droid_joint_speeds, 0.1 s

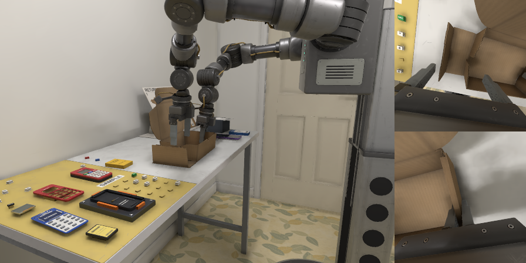R joints 88 11 -116 91 -62 -10 -7, 535 -103 32, 14 -1 -99, -5 -100 0, 9. L joints 102 19 -125 99 -54 3 -12, 535 157 101, 6 -6 -100, -3 -100 6, 110. Torso joints 782. Base. Camera 185 1013 308, 31 -93 -20, -95 -32 0

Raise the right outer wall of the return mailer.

[0.00, 0.00, 0.00, 0.01, 0.00, 0.00, 0.00, 0.94, 0.01, -0.01, 0.00, 0.03, -0.01, -0.04, -0.07, 0.00, 0.000, 0.000, 0.000, 0.00]
